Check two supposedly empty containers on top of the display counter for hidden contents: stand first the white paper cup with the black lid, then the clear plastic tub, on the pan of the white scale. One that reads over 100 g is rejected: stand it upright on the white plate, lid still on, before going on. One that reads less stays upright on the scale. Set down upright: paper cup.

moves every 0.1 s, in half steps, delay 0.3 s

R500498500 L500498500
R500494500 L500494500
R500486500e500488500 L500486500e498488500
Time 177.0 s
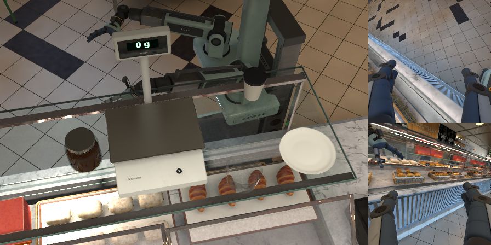C553 R398910673464507407408479534126t500425646i512574647m488574647e445909725 L425909579438573529569534563126t500575645i512426647m488426647e482875574

R500472500e500474500 L500472500e500472500
R500456500e500456500 L500456500e500456500
R500442500e500444500 L500442500e500444500
R502432500e500436500 L500432500e500434500
R502430500e500434500 L502430500e500432500
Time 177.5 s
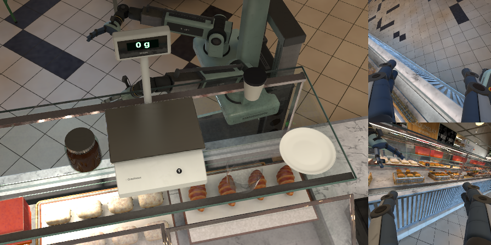C553 R398908673464507407408479534126t500425646i512574647m488574647e444907725 L425908579438573529570534563126t500575645i512426647m488426647e482873574

R502432500e500436500 L502432500e500434500
R500434500e500436500 L500434500e500436500
R500440500e500440500 L500440500e500442500
R500438500e500440500 L500438500e500440500
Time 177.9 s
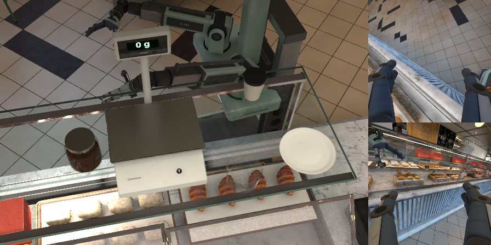C553 R398899673464507407408479534126t500425646i512574647m488574647e445898725 L425898579438573529570534563126t500575645i512426647m488426647e482864574

R500442500e500444500 L500442500e500444500
R500446500e500448500 L500446500e500448500
R500450500e500452500 L500450500e500452500
R500454500e500454500 L500454500e500454500
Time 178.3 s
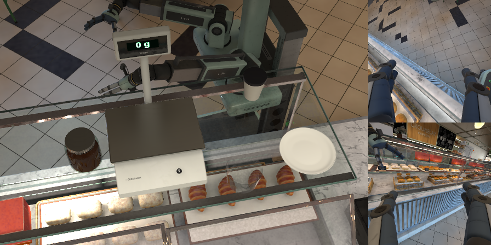C553 R398889673464507407408479534126t500425646i512574647m488574647e445888725 L425888579438573529570534563126t500575645i512426647m488426647e482854574

R500448500e500450500 L500450500e500450500
R500444500e500446500 L500444500e500444500
R500444500e500444500 L500444500e500444500
R500450500e500450500 L500450500e502448500
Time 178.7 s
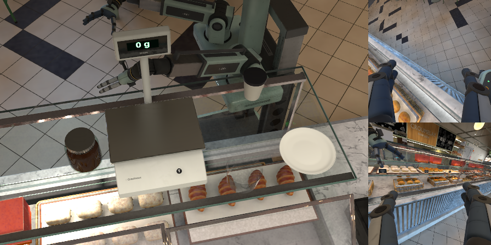C553 R398881673464507407408479534126t500425646i512574647m488574647e444880725 L425880579438573529570534563126t500575645i512426647m488426647e482846574

R500462500 L500462500
hold
hold
hold
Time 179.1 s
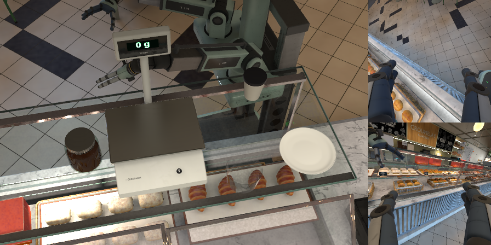C553 R398873673464507407408479534126t500425646i512574647m488574647e444871725 L425872579438573529570534563126t500575645i512426647m488426647e482837574

hold
hold
L502498500t500499500i500501500m500501500
L506496499500496500500t500488500i500512500m500512500
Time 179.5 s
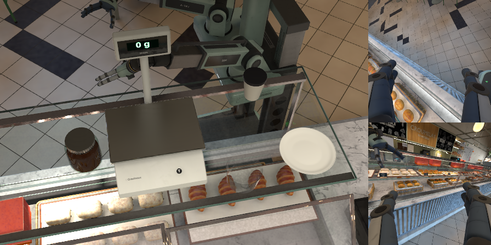C553 R398870673464507407408479534126t500425646i512574647m488574647e444869725 L425870579438573529570534563126t500575645i512426647m488426647e482835574

L510492498502490500500t500488500i500512500m500512500
L520484496502480502500t500490500i500510500m500510500
L530478496504470501500t500495501i500503501m500503501
L540472495505460503500t500501500i500502500m500502500
L548468493505454503500t500501499
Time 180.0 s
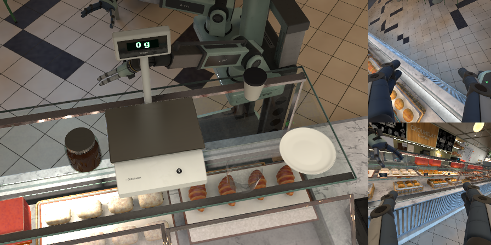C553 R398870673464507407408479534126t500425646i512574647m488574647e444869725 L425869579438573528568534565112t500565646i512436647m488436647e483835574

L549466491505450503500t500499499i500498499m500498499
L551464490505448505500t500488501i500508501m500508501
L551464490505448505500t500499500i500499500m500499500
L551464490505448505500t500494501i500506501m500506501
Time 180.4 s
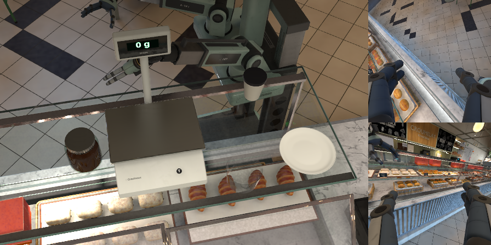C553 R398870673464507407408479534126t500425646i512574647m488574647e444869725 L431865578433572517555533577106t500563646i512440647m488440647e491833579

L551466490505448505500t500505499i500497499m500497499
L551466490505448505500
L551466490505448505500
L551466490503448507500
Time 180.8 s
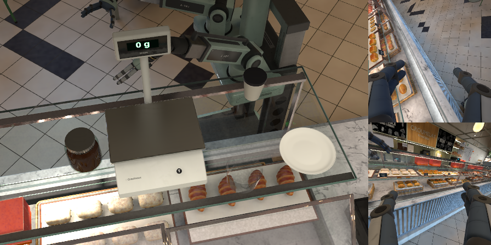C553 R398870673464507407408479534126t500425646i512574647m488574647e444869725 L438860576429570499530532590098t500557646i512442648m488442648e500831587

L551466490503448507500
L551466490503448507500
L553468488503448507500
L553468488501448508500
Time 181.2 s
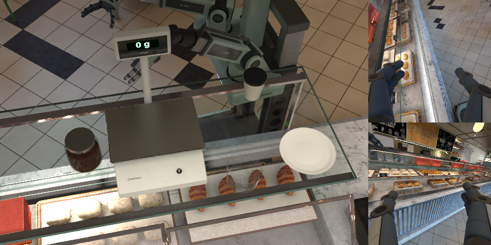C553 R398870673464507407408479534126t500425646i512574647m488574647e444869725 L447855574429568481503529596104t500561646i512440647m488440647e507828595

L553468488501448508500
L553468488500450508500
L555470488500450508500
L556470485500448508500
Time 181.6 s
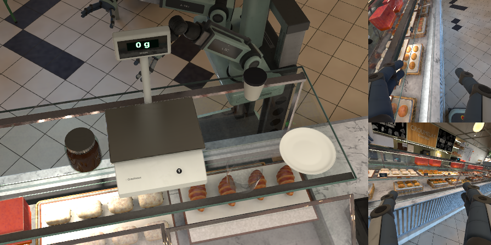C553 R398870673464507407408479534126t500425646i512574647m488574647e444869725 L455850572434566463475527593104t500561645i512440647m488440647e512826602

L556472485500448510500
L556470485498448511500
L558472485496448511500
L560472485496448509500
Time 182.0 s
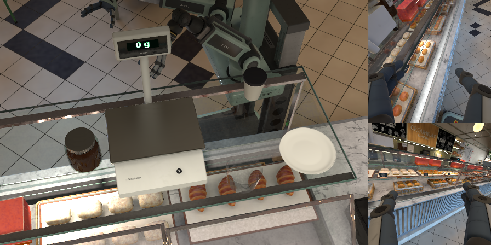C553 R398870673464507407408479534126t500425646i512574647m488574647e444869725 L464845570444563446449526582104t500561645i512440647m488440647e515824609

L562474484494448509500
L564474484494448509500
L566476483494450509500
L568476483492450510500
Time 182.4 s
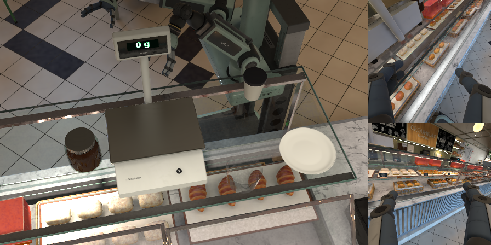C553 R398870673464507407408479534126t500425646i512574647m488574647e444869725 L473841567458559431427523564104t500561645i512440647m488440647e515823613

L572476482490450510500
L574476482490448510500
L576478482489448508500
L578478481487448508500
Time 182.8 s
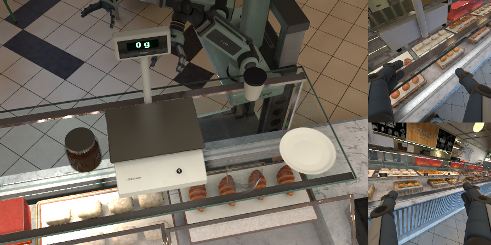C553 R398870673464507407408479534126t500425646i512574647m488574647e444869725 L484837564475555420411520541104t500561645i512440647m488440647e516822616

L582476480487450507500
L584476480485450507500
L586474480485450507500
L588474479485450507500
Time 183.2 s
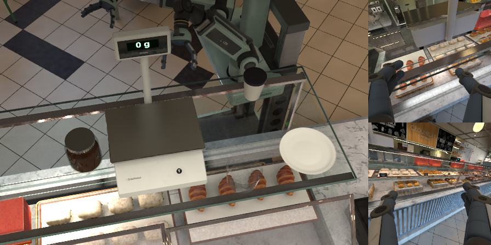C553 R398870673464507407408479534126t500425646i512574647m488574647e444869725 L496833561496549413402517514104t500561645i512440647m488440647e515822617

L590474479485450505500
L594474478484448503500
L596474478484450503500
L598472477484450503500
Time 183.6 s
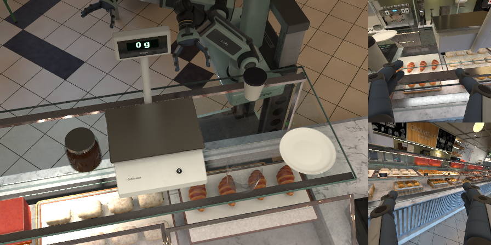C553 R398870673464507407408479534126t500425646i512574647m488574647e444869725 L510830558518543411402513487104t500561645i512440647m488440647e516822616

L599472477484450501500
L599472477484450501500
L599472475484450499500
L595472476484454499500
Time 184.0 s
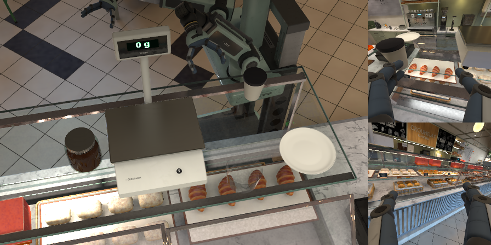C553 R398870673464507407408479534126t500425646i512574647m488574647e444869725 L526825555540536416409508460104t500561645i512440647m488440647e517822611

L584476480485458497500
L570480485487466498500
L553484488491474498500
L537488491494482499500
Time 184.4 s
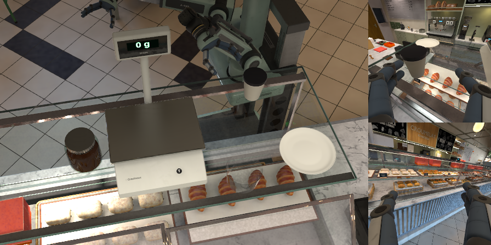C553 R398870673464507407408479534126t500425646i512574647m488574647e444869725 L542821551561530427423504437104t500561645i512440647m488440647e520821603

L521492494496490499500
hold
hold
hold
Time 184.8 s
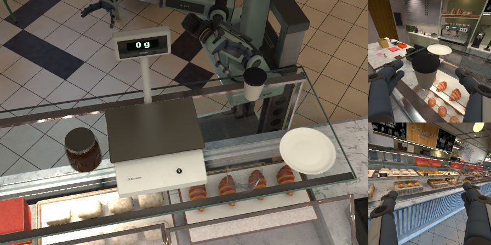C553 R398870673464507407408479534126t500425646i512574647m488574647e444869725 L552818549573525436434500425104t500561645i512440647m488440647e522821597

hold
L504506497502498502500t500498500i500502500m500502500
L509516492505496503500
L521534484508492509500
L530548476510490512500
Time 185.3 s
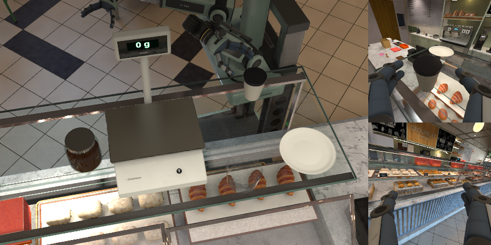C553 R398870673464507407408479534126t500425646i512574647m488574647e444869725 L553818549574524437436500424104t500561645i512440647m488440647e522821596

L539556470511488514500
L543556467511486514500t500496500i500505500m500505500
L543548467511488514500
L537538471508490513500i500505500m500505500
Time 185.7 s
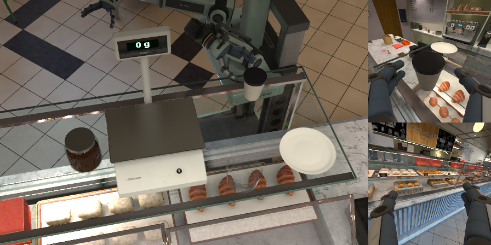C553 R398870673464507407408479534126t500425646i512574647m488574647e444869725 L556823546575530442439500421101t500559645i512442647m488442647e524822593

L528524478506494509500t500497500i500505500m500505500
L519516484503496506500
L513508492t500497500i500502500m500502500
Lt500499500
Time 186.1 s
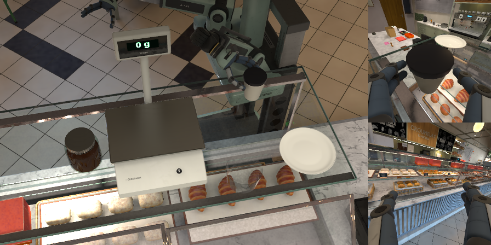C553 R398870673464507407408479534126t500425646i512574647m488574647e444869725 L563831542577538448444500417092t500556645i512447646m488447646e528825587

Lt500498500i500503500m500503500
L500498500t500496500i500505500m500505500
Lt500495500i500505500m500505500
Lt500496500i500505500m500505500
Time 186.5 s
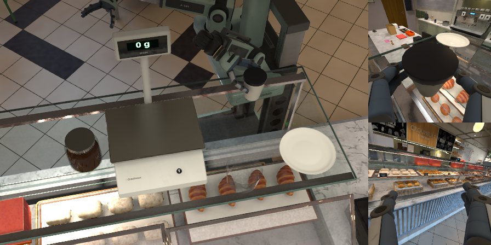C553 R398870673464507407408479534126t500425646i512574647m488574647e444869725 L565833540577540450445500416087t500553645i512449646m488449646e530826584

Lt500497500i500501500m500505500
Lt500497500m500505500
Lt500497500i500499500m500505500
Lt500500501i500502500m500501500
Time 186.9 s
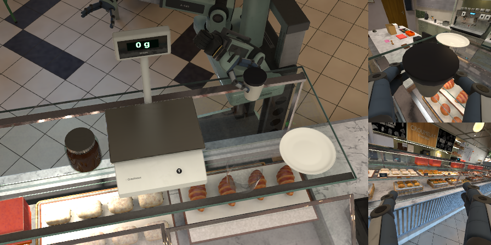C553 R398870673464507407408479534126t500425646i512574647m488574647e444869725 L565833540577540450445500416077t500549645i512454646m488455646e530825584

Lt500497500i500505500m500504500
Lt500493500i500508500m500506500
Lt500491500m500507500
Lt500491500i500508500m500508500
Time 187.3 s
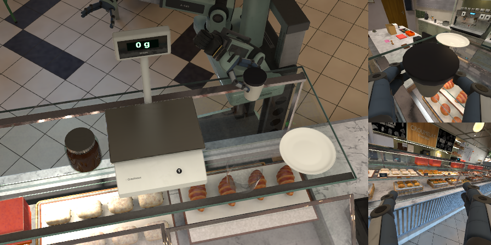C553 R398870673464507407408479534126t500425646i512574647m488574647e444869725 L565833540577540450445500416075t500548646i512454646m488457647e530825584

L500494498t500491499m500508499
L497488494m500508499
L493480487500502500500
L488470480500506500500
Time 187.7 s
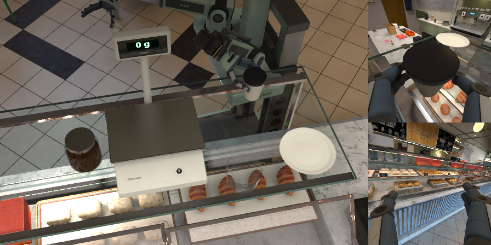C553 R398870673464507407408479534126t500425646i512574647m488574647e444869725 L565833540577540450445500416071t500546646i512456647m488459647e530825584

L480464471500510500500
L475462464500514500500
L477468466500514500500
L481476473500512500500
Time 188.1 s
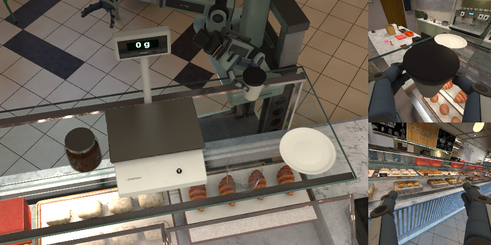C553 R398870673464507407408479534126t500425646i512574647m488574647e444869725 L564830538576540449444500417071t500546645i512456647m488459647e530823583

L489484484
hold
hold
hold
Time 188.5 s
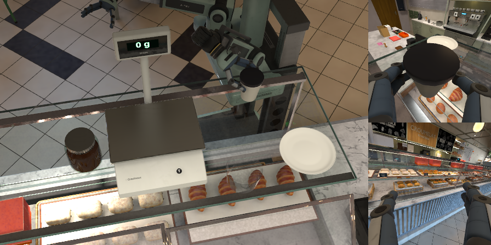C553 R398870673464507407408479534126t500425646i512574647m488574647e444869725 L560825533572540444438500421071t500546645i512456647m488459647e528819581

hold
L492494491500504500500
L484486479500510500500
L467474457500520500500
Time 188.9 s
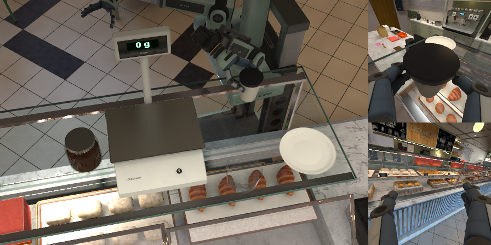C553 R398870673464507407408479534126t500425646i512574647m488574647e444869725 L560825532571540443437500422071t500546645i512456647m488459647e528818580

L454460438500530500500
L440450420500538500500
L429442406500546500500
L422438401500550500500
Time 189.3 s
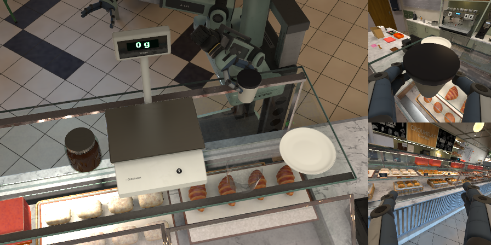C553 R398870673464507407408479534126t500425646i512574647m488574647e444869725 L557823528568541439433500426071t500546645i512456647m488459647e527816579

L419434397498552500500
L420436399498552500500
L418438401498552500500
L420444409498554500500
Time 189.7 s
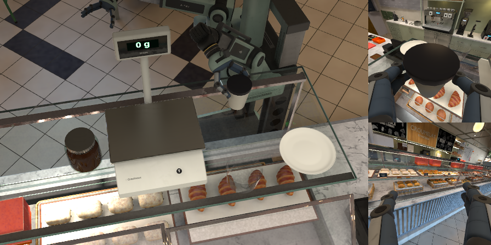C553 R398870672464507407408479534126t500425646i512574647m488574647e444869725 L546814513551541425417501444071t500546645i512456647m488459647e525808574

L419448416498554500500
L416458424498554500500
L410466432498554500500
L396480444500552500500
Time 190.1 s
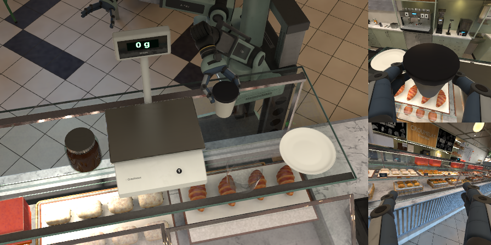C553 R398870672464507407408479534126t500425646i512574647m488574647e444869725 L533805498528541413405500469071t500546645i512456647m488459647e525799566

L384490459500550500500
L380500478500542500500
L383508494498534502500
L399518505498524502500
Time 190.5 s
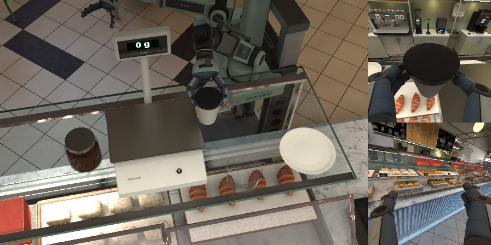C553 R398870672464507407408479534126t500425646i512574647m488574647e444869725 L518800487503541409400500497071t500546645i512456647m488459647e525794558

L420526509500516500500
L449528510500510500500
L472524505
L487518505
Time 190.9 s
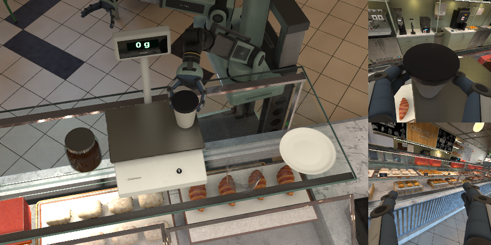C553 R398870672464507407408479534126t500425646i512574647m488574647e444869725 L500802485487540409401500514071t500546645i512456647m488459647e519794555

L494512501t500493500i500505500m500505500
Lt500498500i500502500m500502500
Lt500501500i500499500m500499500
Lt500503500i500497500m500497500
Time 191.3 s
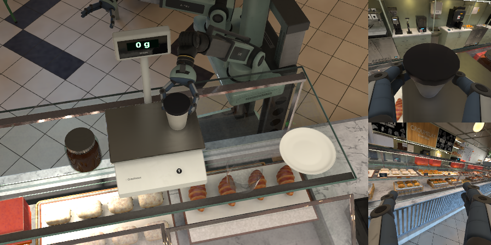C553 R398870672464507407408479534126t500425646i512574647m488574647e444869725 L494806486484540410402500517071t500546645i512456647m488459647e515798556

L500500500t500505500i500495500m500495500
Lt500513500i500486500m500484500
Lt500509500i500490500
Lm500491500
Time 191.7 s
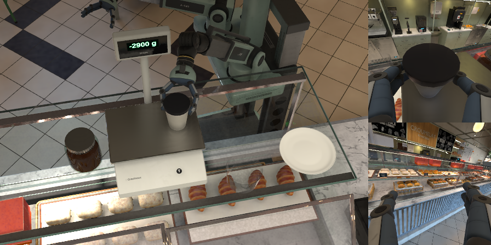C553 R398870673464507407408479534126t500425646i512574647m488574647e444869725 L494807486484540410402500518076t500548645i512454647m488457647e515799556

hold
hold
hold
hold
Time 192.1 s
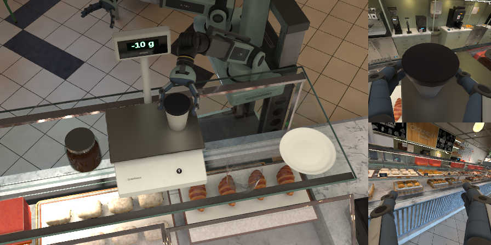C553 R398870673464507407408479534126t500425646i512574647m488574647e444869725 L494807486484540410402500518097t500558645i512444647m488443647e515799556

hold
hold
hold
L500498500504504499500t500494500i500504500m500504500
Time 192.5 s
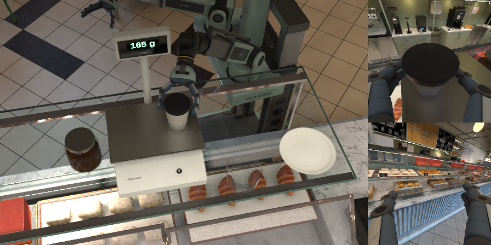C553 R398870673464507407408479534126t500425646i512574647m488574647e444869725 L494807486484540410402500518098t500558645i512443647m488443647e515799556

L500498500510506498500
L502496498520510496500t500496500i500504500m500504500
L502494498528516495500t500502500i500500499m500499500
L502494498533520492500t500499500i500503500m500502500
L502492498533520490500t500499500i500502500m500503500
